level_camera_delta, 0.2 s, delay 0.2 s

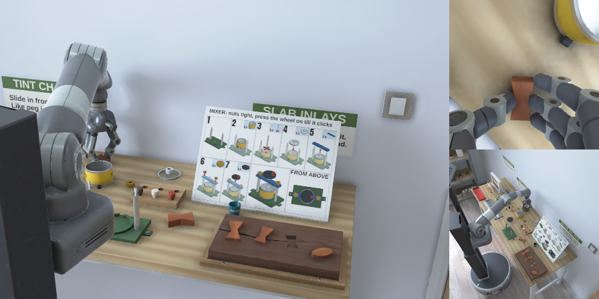R -407 804 1754, 0 100 0, -77 0 -64, 14, tips 0 -23 175, 30 20 178, 0 14 178, -30 20 178. Base. Camera 833, 1 40 92, 100 -3 0

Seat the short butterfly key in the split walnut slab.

R501476496500500500486t500513496i500494498m500492497r500494498 B500500500
